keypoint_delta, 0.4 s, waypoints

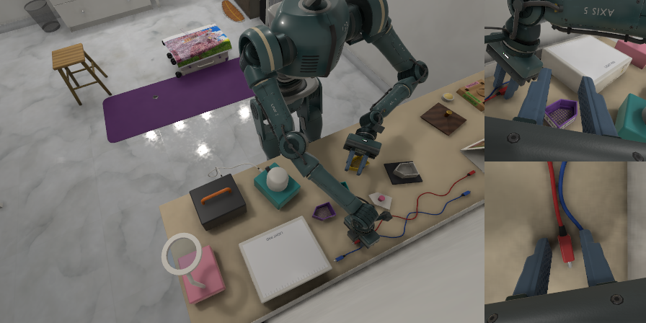R 375 943 213, 23 97 -11, 47 -21 -85, 31. L 341 765 407, -45 18 -88, -89 1 45, 30. Base. Camera 962, -5 86 51, 100 6 0

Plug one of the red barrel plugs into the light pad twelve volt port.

R500504500515493474486506526 L500500499500500501500500501 B500500500
